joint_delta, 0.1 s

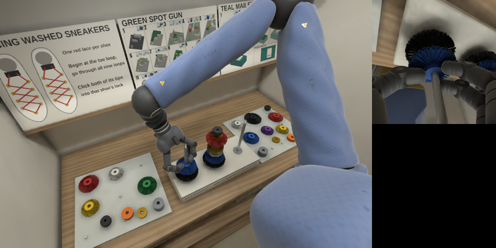R joints 139 17 -125 121 -70 55 -105, 509 -102 929, -38 -25 -89, 24 -96 16, 19, tips 0 -23 158, 15 20 160, -15 16 158. Torso joints 447. Base. Camera 152 131 1542, 61 -41 -68, -57 -82 -2

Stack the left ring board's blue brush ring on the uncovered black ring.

R490503500506507486510485t500505498i500494497m500499500
